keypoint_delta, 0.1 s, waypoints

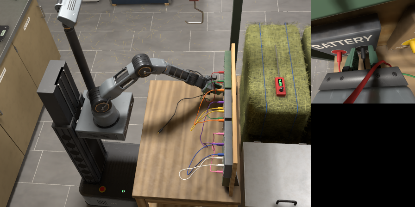R 199 1706 1375, 84 53 -9, -11 0 -99, 28. Base. Camera 1812, -8 79 60, 99 10 0

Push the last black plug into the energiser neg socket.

R499503501503497504501497495 B500500500
